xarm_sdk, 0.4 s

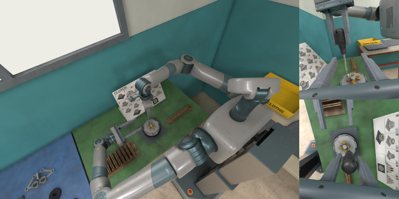R 450 245 270, 0 0 -100, 95 -30 0, 44. L 430 349 231, -5 -100 -3, -100 5 0, 70. Base. Camera -1 473 1065, 53 -30 -80, -57 -82 -8
right.set_servo_cartesian([449.8, 245.4, 270.3, 179.9, 0.2, 72.4])
right.set_gripper_position(291)
left.set_servo_cartesian([430.2, 348.5, 230.6, -175.2, -88.1, -97.5])
left.set_gripper_position(466)
base.move(0.0, 0.0, 0.0)

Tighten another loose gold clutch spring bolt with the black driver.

right.set_servo_cartesian([449.6, 245.3, 270.7, 180.0, 0.3, 84.3])
right.set_gripper_position(153)
left.set_servo_cartesian([430.2, 348.5, 230.9, -174.6, -88.1, -98.0])
base.move(0.1, 0.0, 0.0)
